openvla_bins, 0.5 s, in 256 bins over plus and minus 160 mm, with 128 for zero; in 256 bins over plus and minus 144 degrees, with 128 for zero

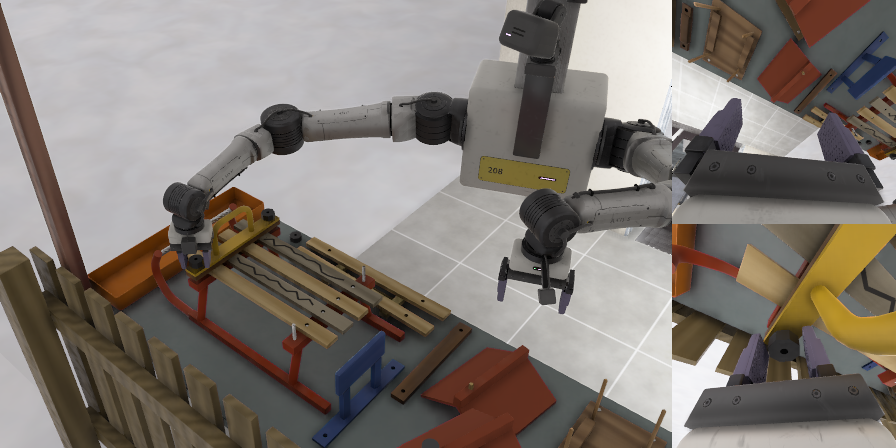R -336 86 1673, 2 79 61, 100 -4 1, 44. L 346 127 1228, 2 79 62, -95 -18 26, 94. Base. Camera 1298, -2 -79 -62

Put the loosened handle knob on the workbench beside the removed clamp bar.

128 128 128 129 171 161 120 128 128 128 128 128 128 255 128 128 128
